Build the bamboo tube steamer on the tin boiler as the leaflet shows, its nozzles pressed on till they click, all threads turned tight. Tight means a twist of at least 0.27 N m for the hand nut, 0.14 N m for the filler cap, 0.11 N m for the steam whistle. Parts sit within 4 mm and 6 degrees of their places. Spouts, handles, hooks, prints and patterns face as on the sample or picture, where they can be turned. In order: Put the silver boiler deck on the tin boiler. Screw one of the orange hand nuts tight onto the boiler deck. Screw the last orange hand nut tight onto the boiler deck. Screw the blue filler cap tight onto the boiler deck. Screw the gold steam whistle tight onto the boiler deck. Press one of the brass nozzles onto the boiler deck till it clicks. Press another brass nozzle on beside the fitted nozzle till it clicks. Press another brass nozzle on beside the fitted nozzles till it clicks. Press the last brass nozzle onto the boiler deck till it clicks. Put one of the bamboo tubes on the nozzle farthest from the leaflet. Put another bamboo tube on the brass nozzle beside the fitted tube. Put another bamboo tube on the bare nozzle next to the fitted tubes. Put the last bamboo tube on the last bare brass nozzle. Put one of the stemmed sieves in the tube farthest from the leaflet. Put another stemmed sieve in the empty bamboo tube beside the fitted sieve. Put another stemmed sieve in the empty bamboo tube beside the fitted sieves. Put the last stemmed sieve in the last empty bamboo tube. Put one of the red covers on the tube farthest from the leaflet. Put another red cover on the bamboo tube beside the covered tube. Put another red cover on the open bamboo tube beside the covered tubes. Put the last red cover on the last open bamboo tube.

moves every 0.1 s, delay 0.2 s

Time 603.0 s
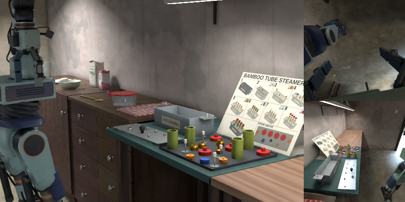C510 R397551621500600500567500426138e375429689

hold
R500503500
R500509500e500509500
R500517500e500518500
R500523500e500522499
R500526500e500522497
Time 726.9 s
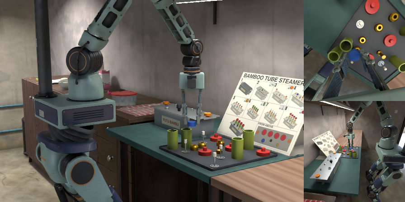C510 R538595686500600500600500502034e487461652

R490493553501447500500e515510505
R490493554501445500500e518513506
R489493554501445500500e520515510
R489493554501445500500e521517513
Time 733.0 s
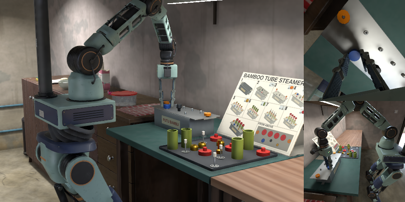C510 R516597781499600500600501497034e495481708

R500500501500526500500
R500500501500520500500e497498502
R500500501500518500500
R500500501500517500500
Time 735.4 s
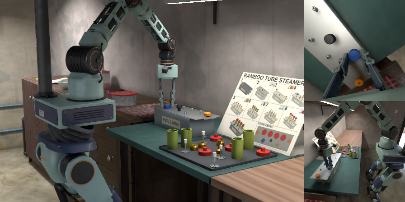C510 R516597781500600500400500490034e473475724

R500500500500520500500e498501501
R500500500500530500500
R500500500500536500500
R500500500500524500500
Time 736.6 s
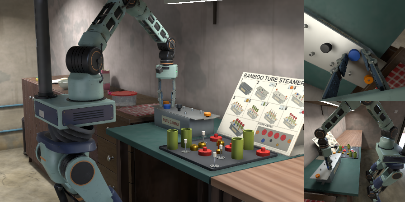C510 R516597781500600500401500511043e469476726

R501500500500446501500
R501500500501446500500
R500500500501445500500
R500500500500446500500e517501489
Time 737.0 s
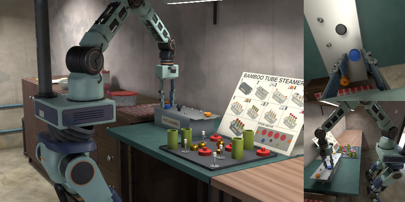C510 R516597781500600500425499433043e475476722

R500501500500446500500
R500501500500446500500
R499501500500446501500
R500500500500446501500
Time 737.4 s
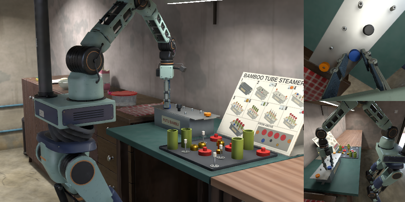C510 R516597781500600500499500400043e482476717

R501500500500446500500
R500500500501446500500
R499501500500446501500
R500500500500445500500e516508489
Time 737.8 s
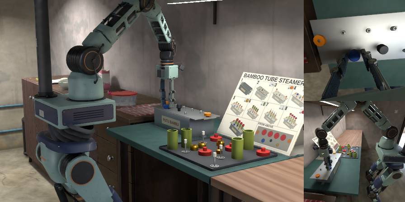C510 R516597781500600500573500432043e488478713

R500500500500446500500
R500500500500445500500
R500500500500446500500
R500501500500446500500
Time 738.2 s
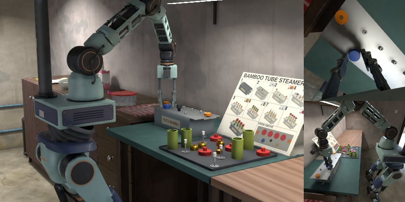C510 R516597781499600500600501509043e495481709

R500501500500445501500
R500500500500445501500
R500500500500445500500e514511491
R500500500500446500500
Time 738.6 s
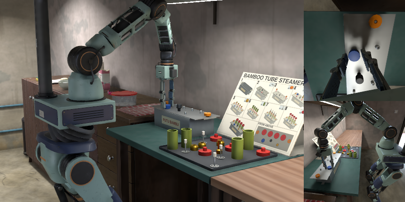C510 R516597781499600500560501580043e500484706

R500501500500446500500
R500501501501446500500
R500500500500445500500
R500500500500445500500e512514493
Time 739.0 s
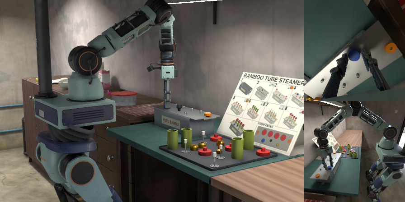C510 R516598781500600500482500598043e506489702

R500500500500445500485
R500501500500448500500
R500501500500457500500
R500500500500492500500
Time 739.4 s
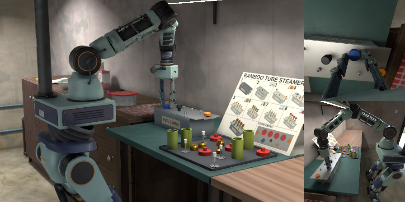C510 R516598781500600500416500554038e511494699

R500500500500527500500e497496502
R500500500500533500493
R500500500500524500504
R500500500500520500500
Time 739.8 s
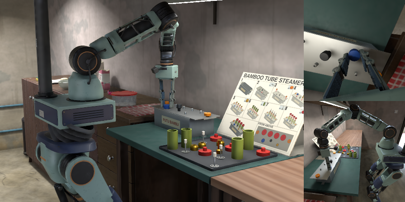C510 R516598781500600500416500554034e511496699

R500500500500519500500
R500500500500518500500
R500500500500520500500
R500501500500533500500
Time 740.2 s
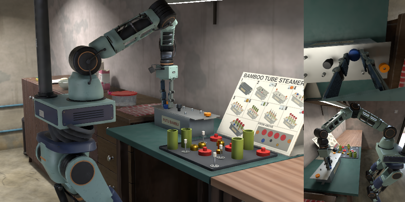C510 R516598781500600500436500577034e510493700

R500501500500547500500
R500501500500554500500e491491506
R500501500500555500500
R500501501500553500500
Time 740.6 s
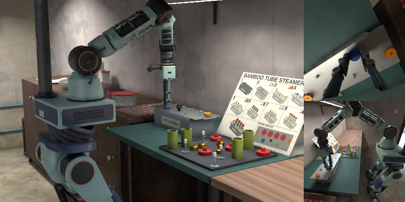C510 R516598781499600500489500599034e507490702

R499501501500555500500
R500501501500555500500
R500501501500556500500
R500501502500555500500e488492508
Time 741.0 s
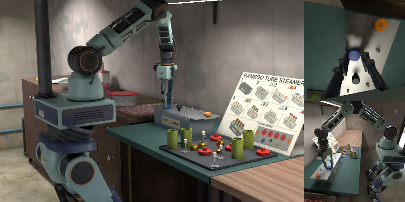C510 R516598781499600500565501576034e502485705

R500501502500555500500
R500501502500554500500
R500501502500554500500
R501501502500555500500
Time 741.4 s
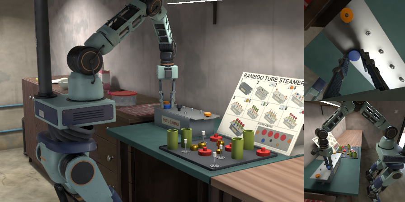C510 R516598781499600500600501502034e496481708

R501501502500554500500
R501501502500554500500e488497509
R501501502500555500500
R502501502500554500500
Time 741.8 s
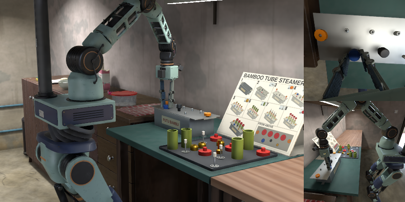C510 R515598781499600500569501427034e489478713

R502501501499554499500
R502501501499554499500
R502501501499555499500
R502501501499554500500e488499510
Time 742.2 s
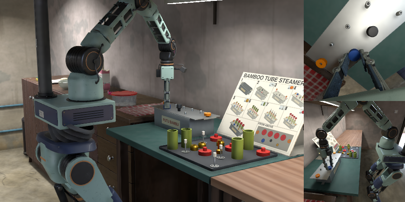C510 R515598781499600500492500400034e483477717

R502501501499554500500
R502501500499555500500
R501501500499554500500
R501501500499554500500
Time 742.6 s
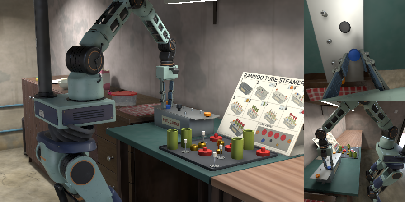C510 R516598782499600501421500439034e477476721

R501501500499555500500
R501500500499552500500e489503509
R501501500499547500500
R500500500499527500500e491503508
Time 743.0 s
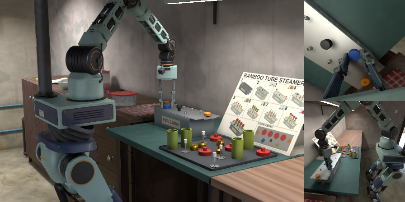C510 R516598782500600501402500517034e471476726

R500500500500509500500
R500500500500501500500
hold
R500500500500497500510
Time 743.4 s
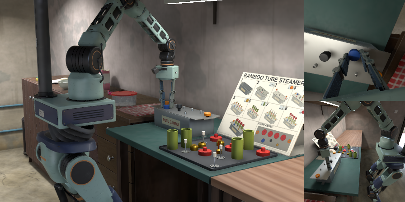C510 R516598782500600500413500549034e467477728

R500500500500480500509
R500500500500461500500
R500500500500451500500
R500500500500446500500
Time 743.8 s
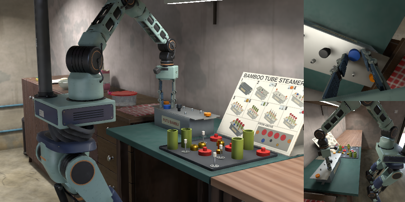C510 R516598782500600500405500530043e468477727

R500500500501445500500
R500501500501446500500
R500501499500445500500
R500500500500445500500
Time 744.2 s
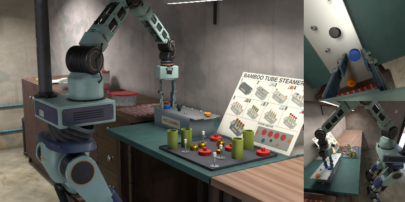C510 R516598782500600500413500452043e474476724

R500500500500446501500
R500500500500446500500
R500500500500446500500
R500500500500445500500e517504488
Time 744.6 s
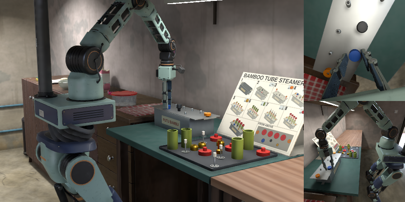C510 R516598781499600500477500403043e480476720

R501500500500445500500
R500500500500445501500
R499500500500445501500
R500501500500445500500
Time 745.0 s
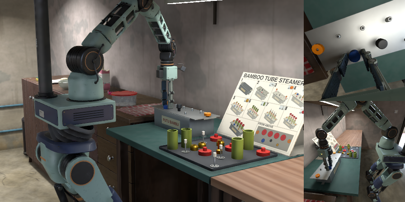C510 R516598782500600500557500418043e486478715

R500500500500446500500
R500500500500446500500
R501500500500446500500
R500500500500446501500e516509489
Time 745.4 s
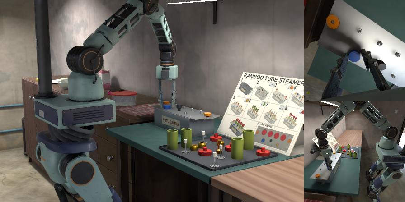C510 R516598782500600500599500487043e492480711

R500500500500447501500
R500501500500445500500
R499500500501446500500
R499500500500445500500
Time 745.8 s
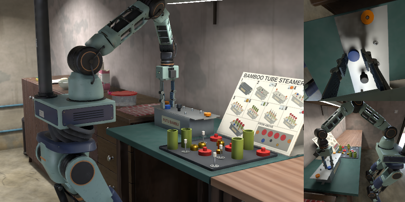C510 R516598781499600500577501564043e499484707

R501500500500446500500
R500501501500446500500e514513491
R500500500500445500500
R500500500500446500500
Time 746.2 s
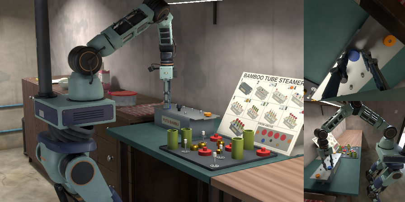C510 R516598782500600500503500600043e504487704

R500500500500446500500
R500500500500446500485
R500501500500448500500e511514493
R500500500500458500500
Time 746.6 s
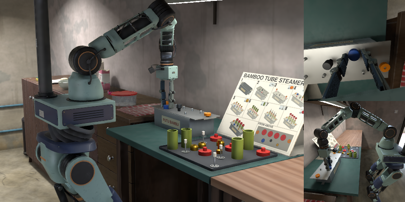C510 R516598781500600500428500570042e509493700

R500501499500494501500
R500501499500528501500
R500501499500533500493
R500501499500524500504
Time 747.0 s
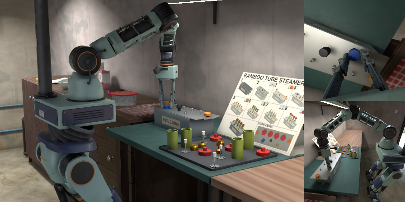C510 R516598782500600500410500543034e512496699

R500501500500520500500
R500501500500519500500
R500501500500518500500
R500501500500520500500
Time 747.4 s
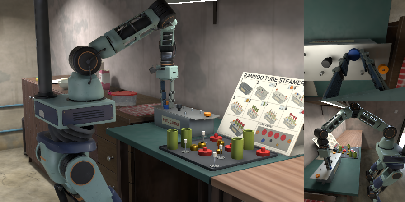C510 R516598782500600500432500573034e509493700

R499501500500533500500e496496503
R499501500500548500500
R499501500500554501500
R499501501500555500500
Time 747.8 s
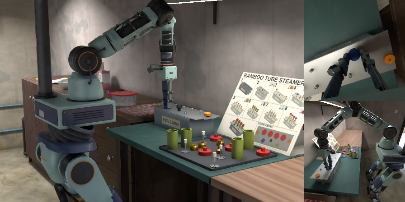C510 R516598781500600500469500595034e508491701

R499501501500554500500
R499501502500556500500
R499501502500555500500
R499501503500555500500
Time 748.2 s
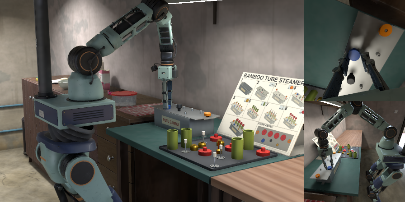C510 R516598781499600500550500587034e502486704

R500501503500555500500e489494509
R500501503500554500500
R500501503500555500500
R501501504500555500500
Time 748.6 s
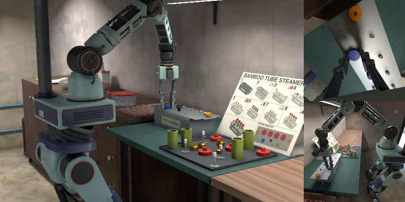C510 R516598781499600499598501522034e497482708

R501501504500555499500
R502501503501556499500
R502501503501554499500
R503501503500554499500
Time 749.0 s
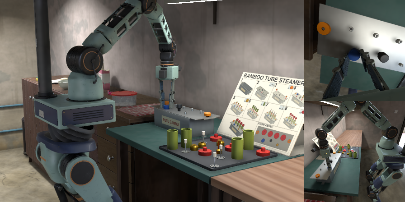C510 R515598781499600499581501441034e490479713

R503501502500555499500e488497509
R500500501500556499500
R499500501499557499500
R499500501500556500500
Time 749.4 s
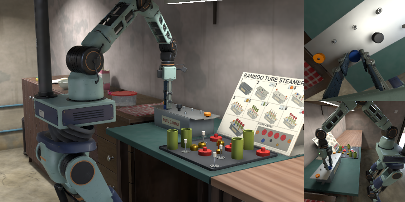C510 R516598781499600500513500401035e485477716

R499500502500556500500
R499500502500556500500
R500500502500556500500
R501500502500557499500
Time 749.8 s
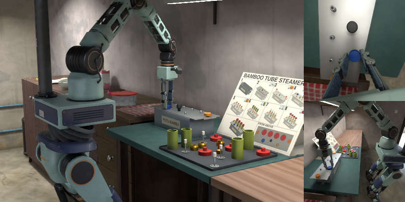C510 R516598781499600500435499424034e478476721

R501500502500556499500
R501500503500555499500e488502508
R501500502500554500500
R501500501500549500500
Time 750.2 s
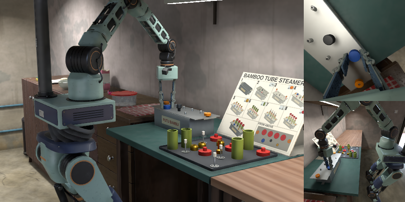C510 R516598781500600500400500496035e471476725

R501499501500529500500e489502508
R501500501500512500500
hold
hold
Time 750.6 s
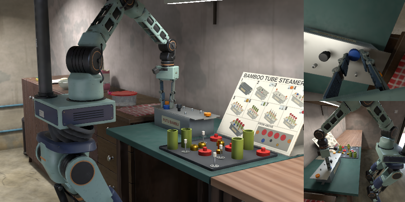C510 R516598782499600500413499550034e467478729

R500500500500500500510
hold
hold
hold
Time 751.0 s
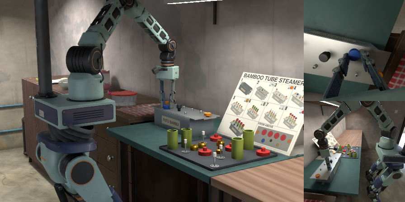C510 R516598782499600500414499551036e467478729

hold
R500500499
hold
hold
hold
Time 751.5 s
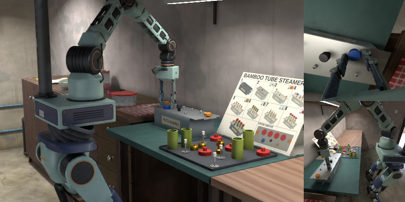C510 R516598782499600500414499551044e467478729

R500487500
R501475497500499500500
R505471488500496499500
R509476477499492500500
R514484465500484500500
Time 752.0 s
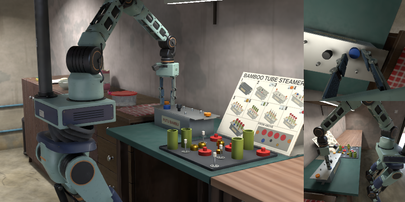C510 R516593781499600501414499550044e465475727

R518494455500476500490
R521501449500468500500
R520505450499462500500
R520506450499458500500
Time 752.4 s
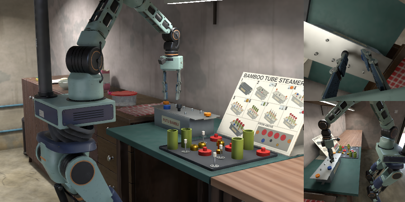C510 R522585766500600500404500528043e467467717

R520505450500456500500
R520506450500455500500
R520506449499454500500
R520506450499455500500
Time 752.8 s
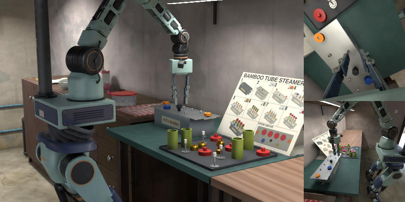C510 R532588744500600500405500468034e475463704

R521506449500454500500
R519506450500454500500
R520506450500454500500e517501465
R520506450499455500500
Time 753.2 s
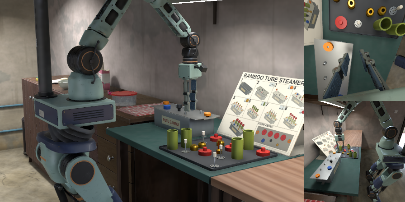C510 R541590722500600500448500414034e482461691

R520506450499456500500
R520505450500456500500
R520505450500458500500
R520506449500465500500
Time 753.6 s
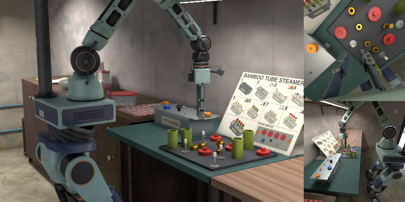C510 R550593699500600500515500401034e490462676

R520507451500472500500
R518511455499480500500
R514514463499487500500
R509516477
